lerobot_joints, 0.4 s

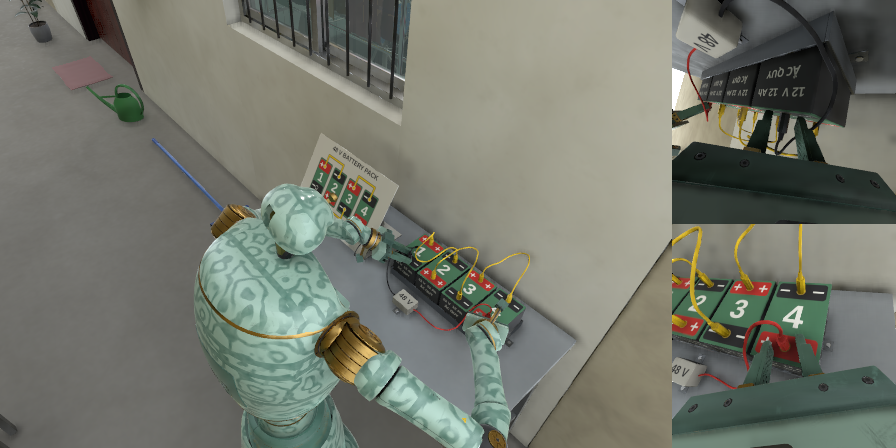R joints 45 67 -55 114 54 -41 -139, 547 -280 113, 70 33 -63, 42 -91 -1, 32. L joints 46 36 -59 108 44 -44 -148, 547 42 113, 61 -63 -49, 72 70 0, 32. Torso joints 302. Base. Camera -252 -617 1265, 43 56 -70, 78 -63 -3
{"right_j1.pos": 44.5, "right_j2.pos": 66.9, "right_j3.pos": -55.3, "right_j4.pos": 113.6, "right_j5.pos": 53.7, "right_j6.pos": -40.7, "right_j7.pos": -139.2, "right_grip.pos": 29, "left_j1.pos": 46.3, "left_j2.pos": 36.1, "left_j3.pos": -59.0, "left_j4.pos": 108.3, "left_j5.pos": 44.3, "left_j6.pos": -44.2, "left_j7.pos": -148.4, "left_grip.pos": 29, "t1.pos": 301.8, "forward.pos": 0.0, "left.pos": 0.0, "turn_left.pos": 0.0}

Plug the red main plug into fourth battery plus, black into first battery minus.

{"right_j1.pos": 42.6, "right_j2.pos": 70.5, "right_j3.pos": -54.7, "right_j4.pos": 116.9, "right_j5.pos": 52.5, "right_j6.pos": -39.4, "right_j7.pos": -137.5, "right_grip.pos": 33, "left_j1.pos": 45.1, "left_j2.pos": 39.2, "left_j3.pos": -58.5, "left_j4.pos": 111.9, "left_j5.pos": 44.3, "left_j6.pos": -44.3, "left_j7.pos": -147.4, "left_grip.pos": 33, "t1.pos": 301.7, "forward.pos": 0.0, "left.pos": -0.2, "turn_left.pos": 0.0}
